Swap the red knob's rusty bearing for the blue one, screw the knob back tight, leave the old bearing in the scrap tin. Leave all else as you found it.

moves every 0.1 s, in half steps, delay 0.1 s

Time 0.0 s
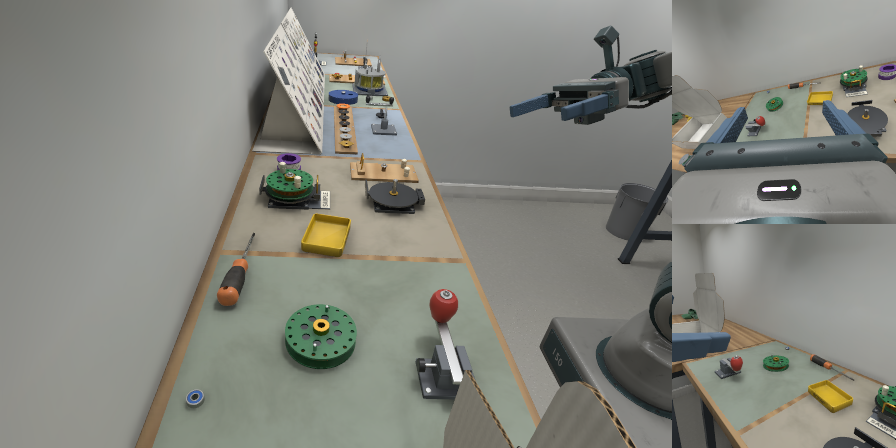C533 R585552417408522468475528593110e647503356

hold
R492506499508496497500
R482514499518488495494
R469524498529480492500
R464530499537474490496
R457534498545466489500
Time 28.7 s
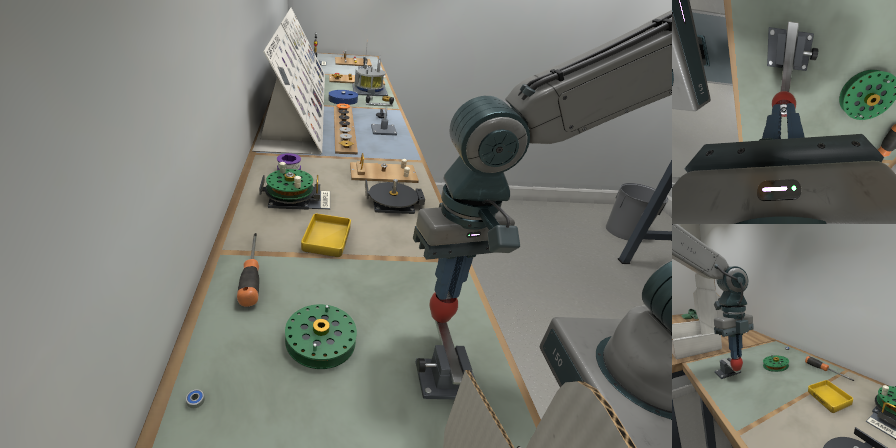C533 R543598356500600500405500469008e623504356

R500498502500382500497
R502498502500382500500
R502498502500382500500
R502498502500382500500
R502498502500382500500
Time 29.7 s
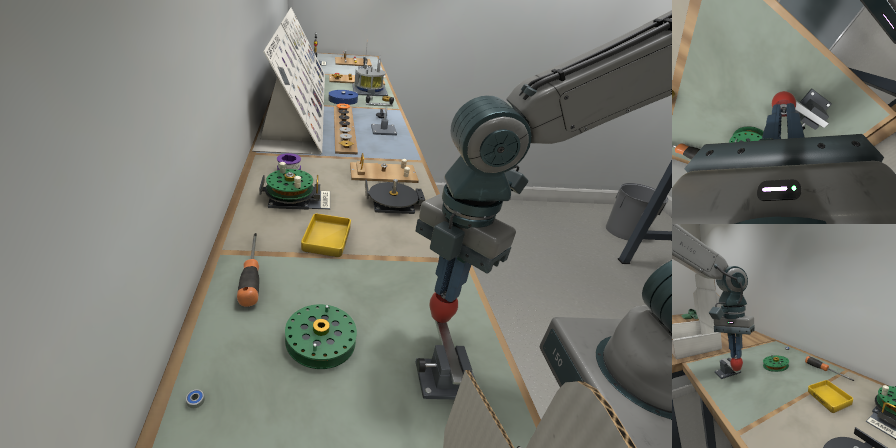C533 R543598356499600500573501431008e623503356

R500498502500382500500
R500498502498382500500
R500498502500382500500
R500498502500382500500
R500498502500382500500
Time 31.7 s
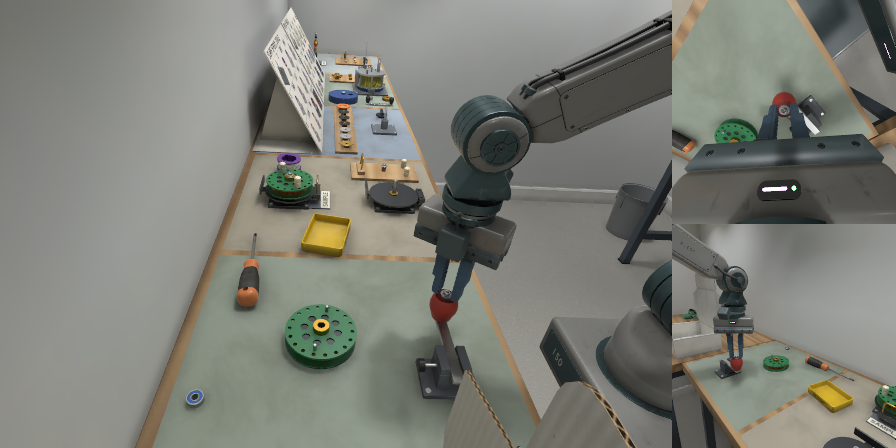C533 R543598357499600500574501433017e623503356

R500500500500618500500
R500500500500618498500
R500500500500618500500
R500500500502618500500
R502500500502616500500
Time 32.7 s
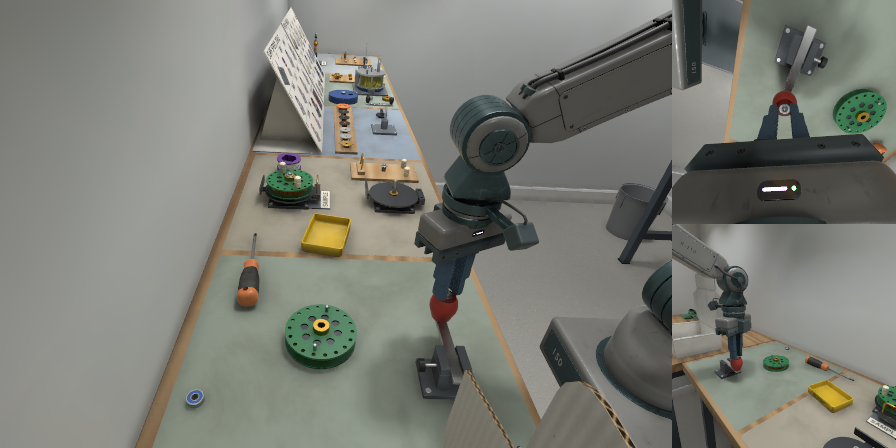C533 R543598356500600500406500466017e623503356

R500500500502618500500
R500500500502618500500
R500500500500618500500
R500500500500618500500
R500500500500618500500
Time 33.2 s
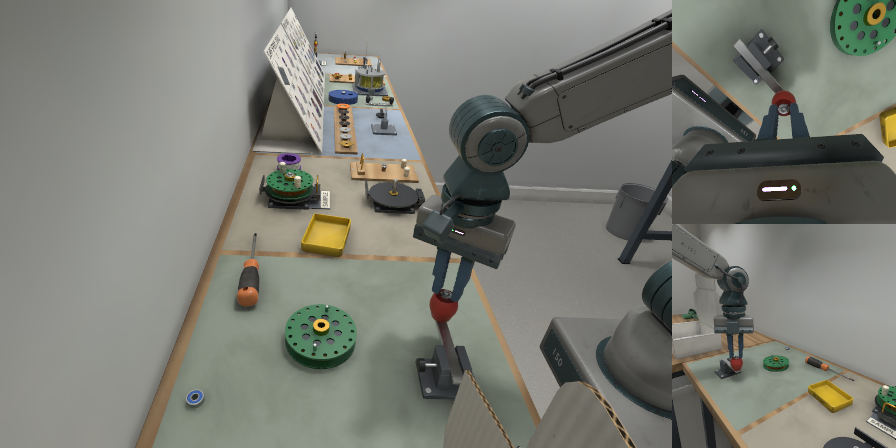C533 R543598357500600500423500564017e623504356

R500500500502610500500
R500500500502572500500
R500498500500530500500
hold
hold
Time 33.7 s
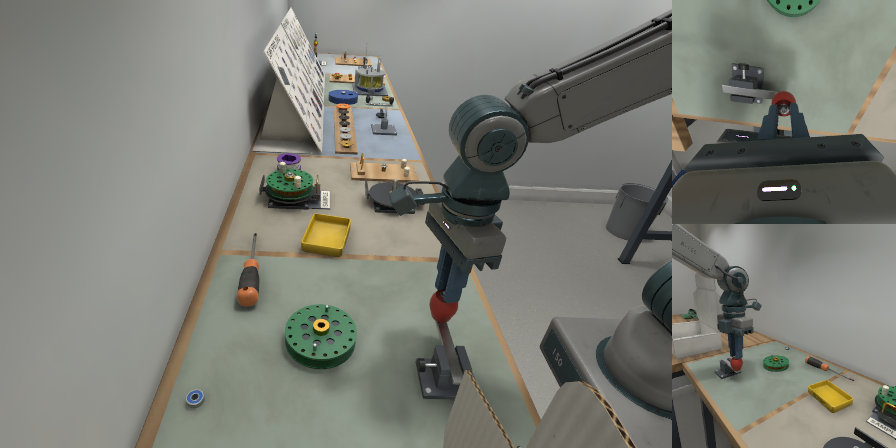C533 R543598356500600500476501597017e623504356

R500500500500452500490
R500502500500408500500
R500500500500384500500
R500500500500382500500
R500500500498382500500
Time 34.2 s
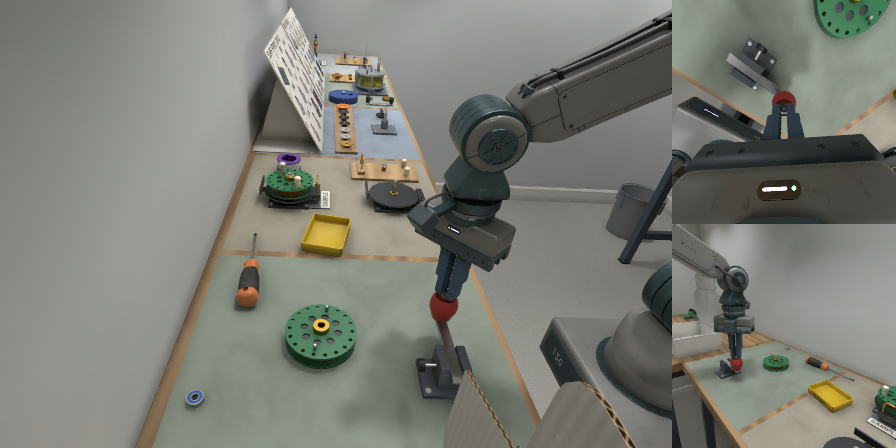C533 R543598356500600500425500566008e623504356

R500500500498382500497
R500500500498382500504
R500500500500382500500
R500500500500382500500
R502500500500382500500
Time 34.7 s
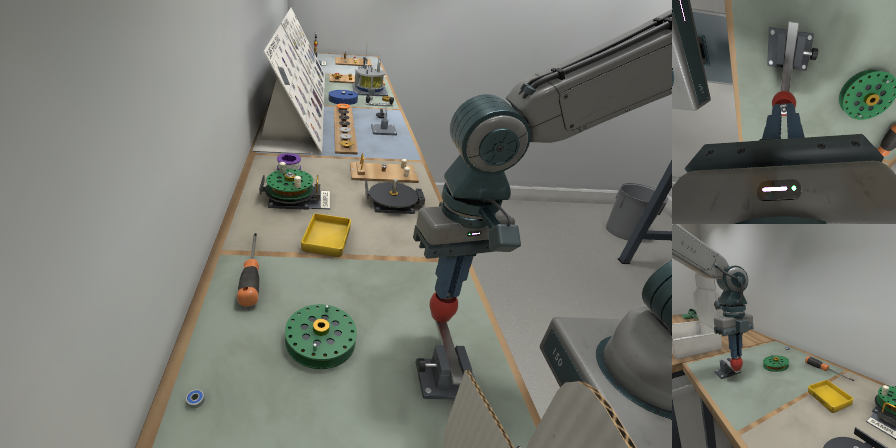C533 R543598356500600500405500469008e623503356

R502500500500382500500
R502500500500382498500
R502500502500382498500
R502500502498382498500
R502500502498384500500
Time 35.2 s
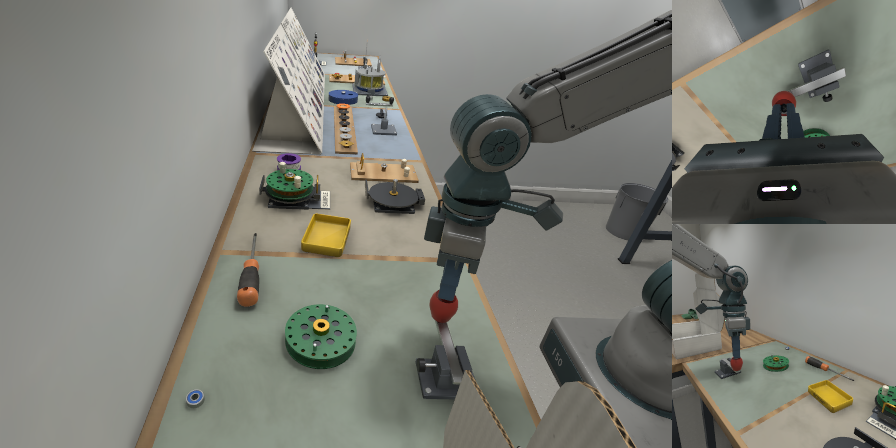C533 R543598356500600500479500402008e623503356

R502500502500384500500
R502500502500382500500
R502500502500382500500
R502500502500382500500
R502500502500382500500
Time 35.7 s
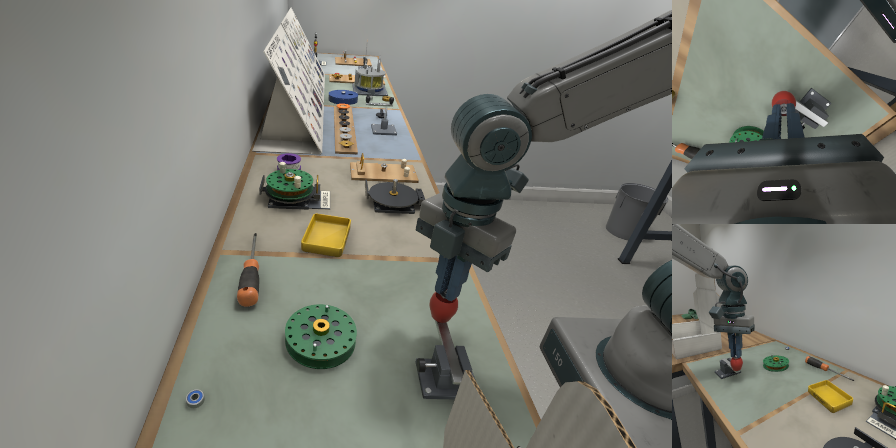C533 R543597356499600500573500431008e623503356

R500500502500382500500
R500500502500382500500
R500500502500382500500
R500500502500382500500
R500500502500382500500
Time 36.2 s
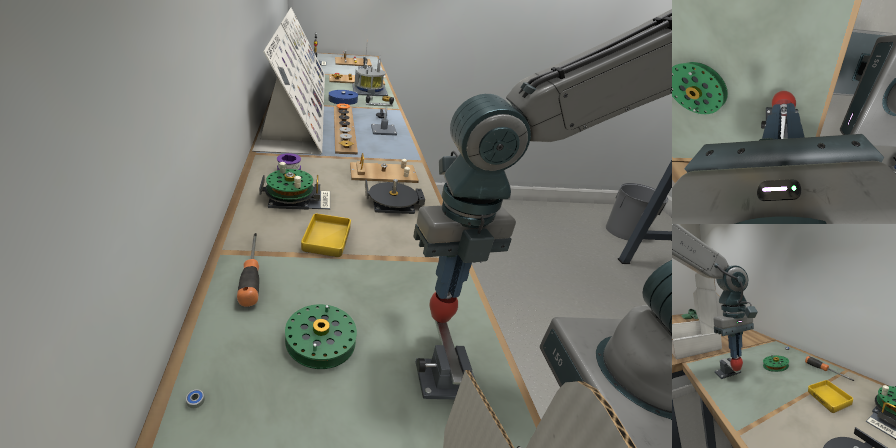C533 R543597356500600499596500527008e623503356

R500500502500382500500
R500500502500382500500
R500500502498398500510
R500500502500474500509
R500500502500558500500
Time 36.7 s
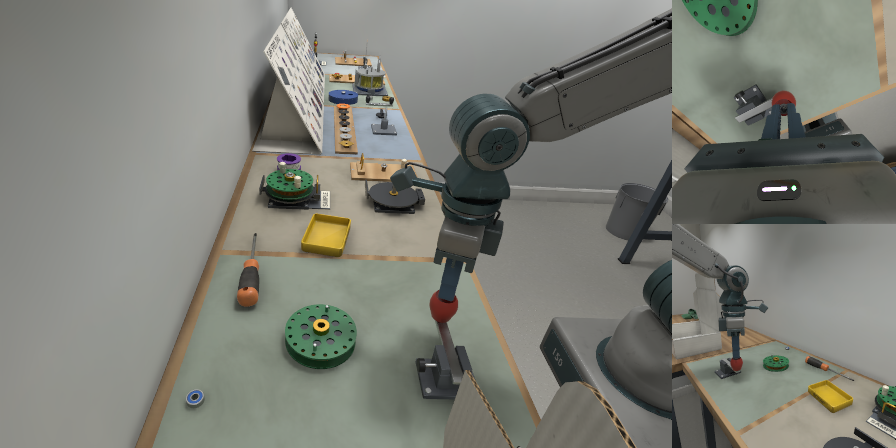C533 R543597356500600500534500594018e623504356

R500500498500608500500
R500500498500618500500
R500500500502618500500
R500500500502618500500
R500500500502618500500
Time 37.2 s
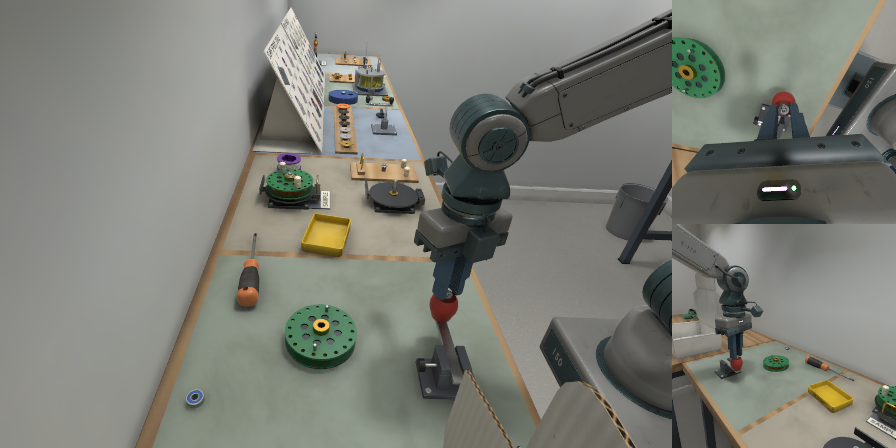C533 R543597356500600500596500529017e623503356

R500500500500618500500
R500500500500618500500
R500500500502618500500
R500500500502618500500
R500500500500618500500
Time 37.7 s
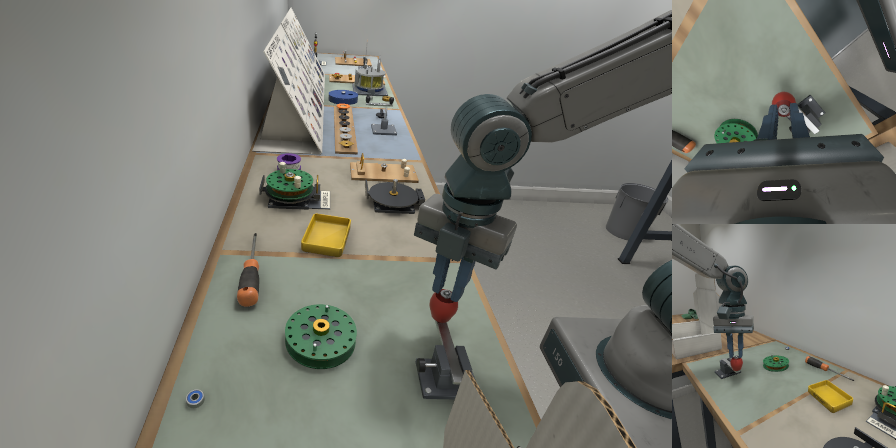C533 R543598356500600500574500433017e623503356

R500500502500618500500
R500500500500618500500
R500500500502618500500
R500500500502618500500
R500500500500618500500
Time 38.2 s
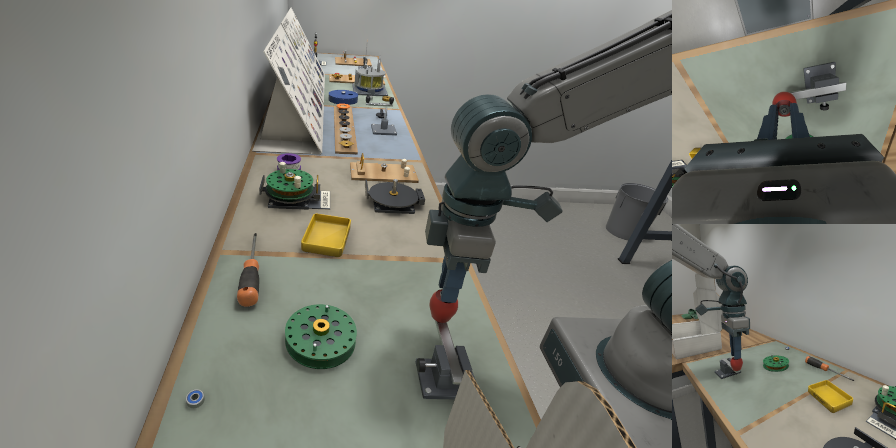C533 R543598356500600501480501402017e623503356

R500500500500618500500
R500500500500618500500
R500500500500618500500
R500500500500618500500
R500500500502618500500
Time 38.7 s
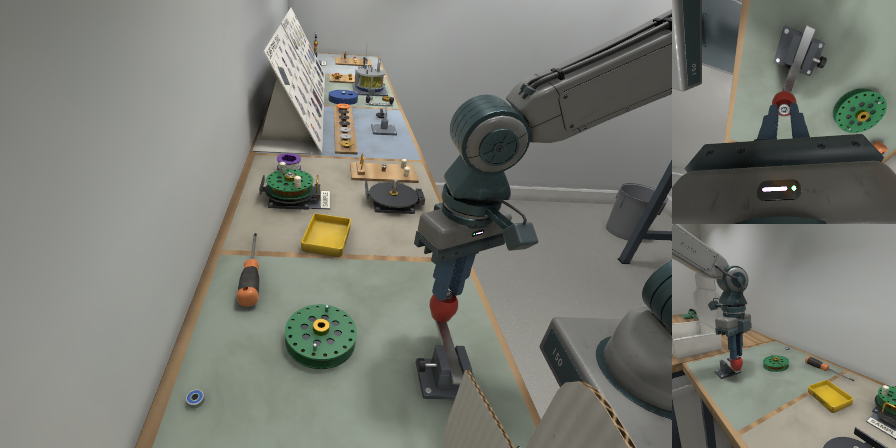C533 R543598356500600500405500467017e623503356

R500500500502618500500
R500500500500616500500
R500500500500618500500
R500500500500618500500
R500500500502618500500
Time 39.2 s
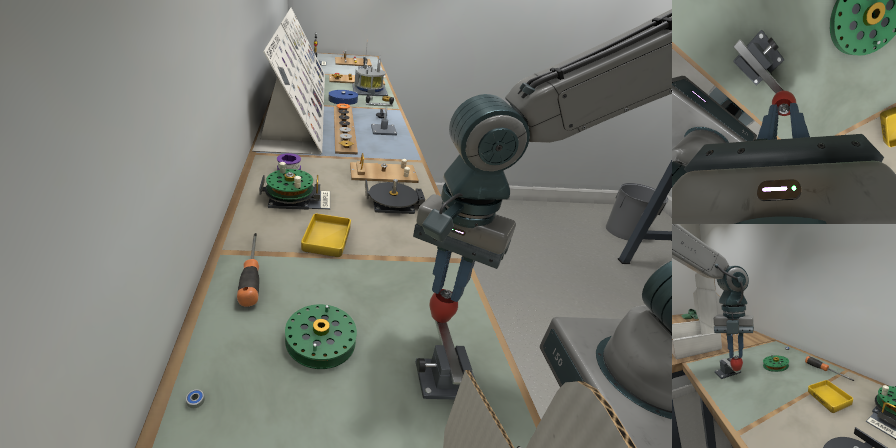C533 R543598356500600500424500565017e623504356

R502498500502610500500
R500500500500572500500
R500500500500530500500
hold
hold
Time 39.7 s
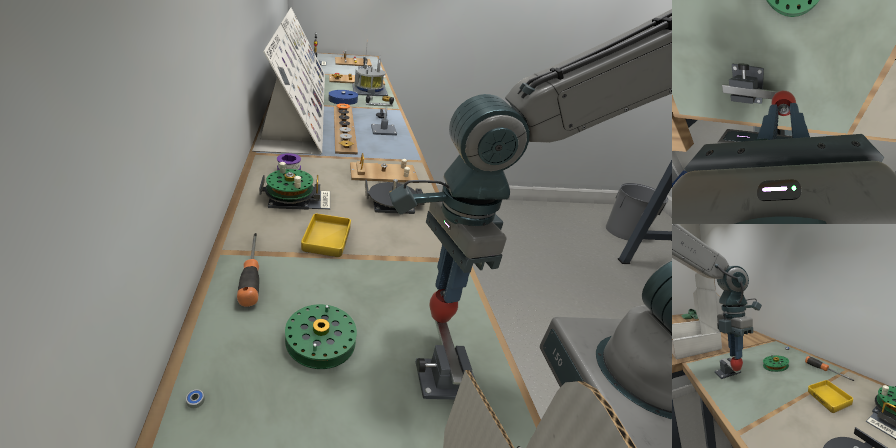C533 R543598356500600500477500597017e623504356

R500500500500452500490
R500500500500406500500
R500500500498384500500
R500500500498384500500
R500500500498382500497
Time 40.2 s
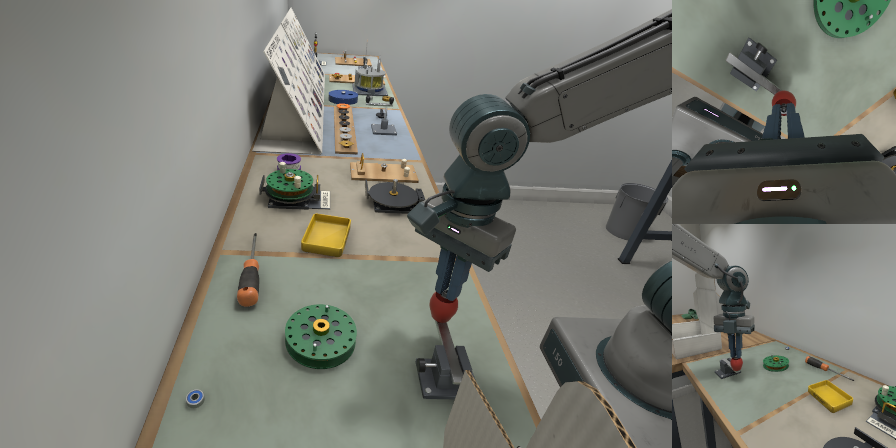C533 R543598356500600500425500566008e623503356

R500500500500382500504
R500500500500382500500
R500500500498382500500
R502500500498382500500
R502500500500382500500
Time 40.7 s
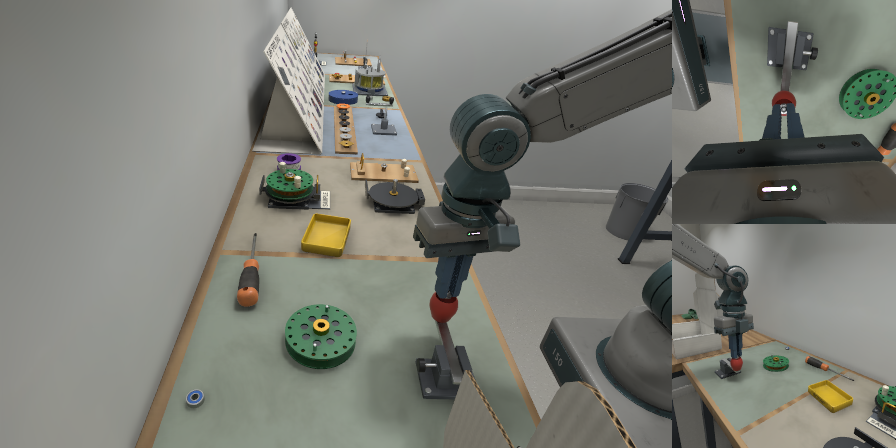C533 R543597356500600500405500469008e623503356

R502500500500382500500
R502500500500382498500
R502500500500382498500
R502500500500382500500
R502500500498382500500
